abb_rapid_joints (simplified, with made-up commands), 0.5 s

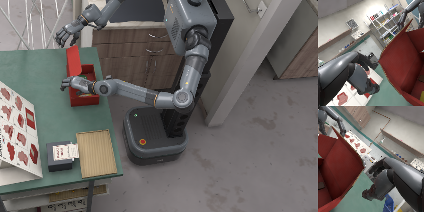R joints 35 54 -54 104 15 -27 51, 654 -101 208, 39 23 -89, 77 44 46, 54, tips 17 11 124, 27 82 125, 6 82 125, -16 82 121. L joints 33 67 -52 103 36 -15 37, 661 204 207, 38 -24 -89, -77 45 -45, 53, tips 17 -12 124, 27 -82 124, 6 -82 125, -16 -83 121. Torso joints 800. Base. Camera 783 1263 1580, -31 -52 -79, -95 25 20
T_ROB_R: MoveAbsJ [34.7,54.0,-53.7,104.2,15.4,-27.0,50.8], v10, fine, tool0;
T_ROB_R: g_MoveTo 54.1;
T_ROB_R: Set_thumb [17.1,11.3,124.0];
T_ROB_R: Set_index [26.7,81.6,124.7];
T_ROB_R: Set_middle [5.6,82.1,124.8];
T_ROB_R: Set_ring [-15.8,82.3,120.8];
T_ROB_L: MoveAbsJ [32.8,67.1,-52.0,102.9,36.1,-14.7,36.5], v10, fine, tool0;
T_ROB_L: g_MoveTo 53.3;
T_ROB_L: Set_thumb [16.8,-12.0,123.5];
T_ROB_L: Set_index [26.7,-81.7,124.5];
T_ROB_L: Set_middle [5.6,-81.9,124.6];
T_ROB_L: Set_ring [-15.8,-82.6,121.2];
Set_torso [800.2];
Set_base [0.0,0.0,0.0];

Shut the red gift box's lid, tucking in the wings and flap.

T_ROB_R: MoveAbsJ [35.3,43.1,-54.4,100.4,8.4,-32.9,51.9], v150, fine, tool0;
T_ROB_R: g_MoveTo 53.7;
T_ROB_R: Set_thumb [17.0,10.9,124.0];
T_ROB_R: Set_index [26.6,81.6,124.7];
T_ROB_R: Set_middle [5.6,82.0,124.7];
T_ROB_R: Set_ring [-15.9,82.9,120.8];
T_ROB_L: MoveAbsJ [30.4,56.3,-48.7,102.6,26.1,-22.4,38.9], v150, fine, tool0;
T_ROB_L: g_MoveTo 53.6;
T_ROB_L: Set_thumb [16.9,-11.8,123.5];
T_ROB_L: Set_index [27.0,-81.8,124.5];
T_ROB_L: Set_middle [5.6,-81.5,124.2];
T_ROB_L: Set_ring [-16.1,-82.6,121.2];
